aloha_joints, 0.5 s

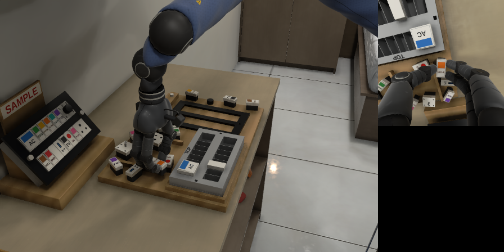R joints 122 3 -120 83 -66 35 104, 818 114 92, -1 0 -100, 42 91 0, 18, tips 0 -20 176, 15 20 178, -15 20 178. Torso joints 466. Base. Camera 587 877 697, 16 -83 -54, -98 -18 -1
[2.134, 0.049, -2.094, 1.444, -1.158, 0.617, 1.812, 0.12, 0.000, -0.020, 0.176, 0.015, 0.020, 0.178, -0.015, 0.020, 0.178, 0.466, 0.000, 0.000, 0.000]

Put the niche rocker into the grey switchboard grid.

[2.281, 0.060, -2.222, 1.564, -0.978, 0.708, 0.969, 0.02, 0.000, -0.013, 0.174, 0.015, 0.014, 0.176, -0.015, 0.015, 0.176, 0.467, 0.000, 0.000, 0.000]
